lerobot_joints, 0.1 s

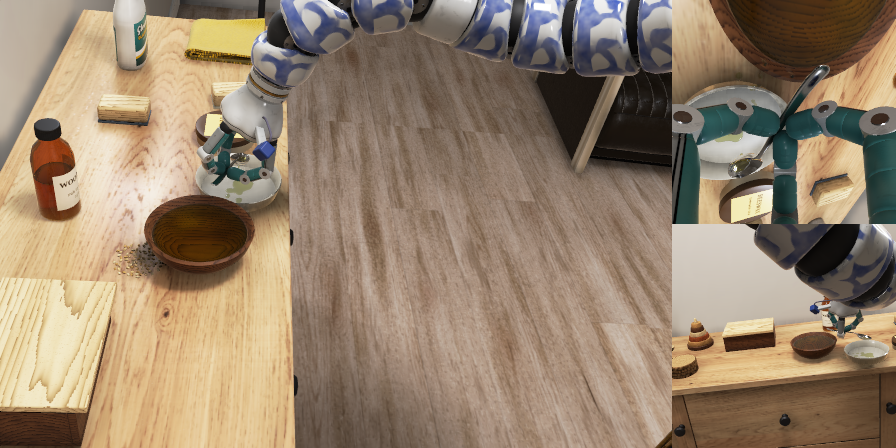R joints -42 3 21 24 42 -28 20, 668 88 79, 25 25 -93, 87 37 33, 6, tips 0 -12 132, 8 6 131, -8 6 131. Torso joints 822. Camera 56 654 688, 44 -63 -64, -75 -65 13
{"j1.pos": -42.2, "j2.pos": 3.5, "j3.pos": 20.8, "j4.pos": 23.5, "j5.pos": 42.0, "j6.pos": -27.6, "j7.pos": 20.4, "grip.pos": 4, "thumb_x.pos": 0.0, "thumb_y.pos": -12.2, "thumb_z.pos": 131.6, "index_x.pos": 7.8, "index_y.pos": 5.9, "index_z.pos": 131.3, "middle_x.pos": -8.4, "middle_y.pos": 5.9, "middle_z.pos": 131.4, "t1.pos": 822.4}

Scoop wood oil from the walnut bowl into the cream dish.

{"j1.pos": -33.0, "j2.pos": 3.8, "j3.pos": 18.7, "j4.pos": 22.9, "j5.pos": 52.7, "j6.pos": -26.0, "j7.pos": 12.0, "grip.pos": 2, "thumb_x.pos": 0.0, "thumb_y.pos": -11.7, "thumb_z.pos": 131.5, "index_x.pos": 7.0, "index_y.pos": 4.6, "index_z.pos": 130.7, "middle_x.pos": -8.0, "middle_y.pos": 4.5, "middle_z.pos": 130.5, "t1.pos": 822.4}
